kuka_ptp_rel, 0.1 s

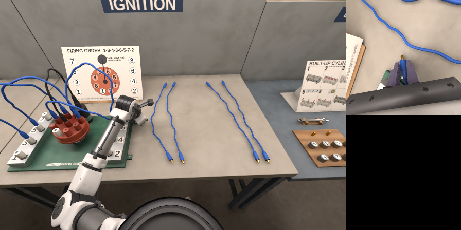R joints -72 55 77 106 -51 -82 -153, 796 147 24, 47 -7 -88, -69 -66 -31, 16. Torso joints 662. Base. Head -2 47. Camera 250 -2 633, 68 -2 -73, -3 -100 0

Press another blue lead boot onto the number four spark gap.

GRIP(0.0)
